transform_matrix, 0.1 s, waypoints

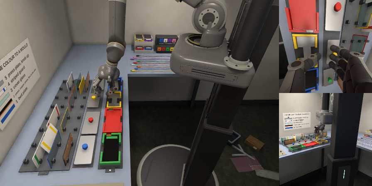R 525 40 90, 27 11 -96, 88 37 29, 26, tips 0 -26 176, 30 23 178, 0 23 178, -30 23 178. Base. Camera 82 784 712, 24 -77 -59, -95 -32 4
matrix: -0.383 0.884 0.269 0.525 0.924 0.365 0.114 0.040 0.003 0.292 -0.956 0.090; gripper: 0.026; thumb: 0.000 -0.026 0.176; index: 0.030 0.023 0.178; middle: 0.000 0.023 0.178; ring: -0.030 0.023 0.178
base: 0.000 0.000 0.000

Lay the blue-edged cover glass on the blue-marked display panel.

matrix: -0.385 0.876 0.290 0.532 0.923 0.365 0.122 0.118 0.002 0.315 -0.949 0.096; ring: -0.030 0.022 0.178
base: 0.001 0.000 0.000
